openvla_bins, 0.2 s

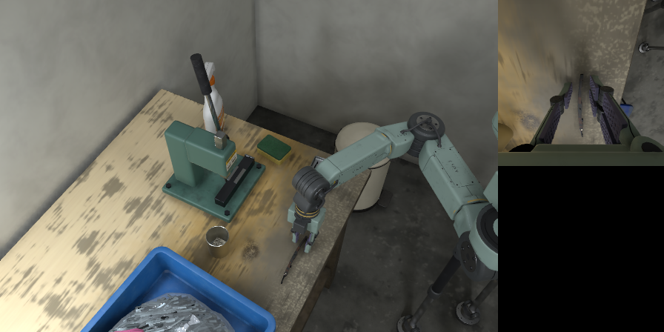R 148 204 1343, 1 65 76, 87 37 -33, 30. Camera 1212, -4 -61 -79

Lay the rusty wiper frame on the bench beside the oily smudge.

128 120 118 128 127 129 112
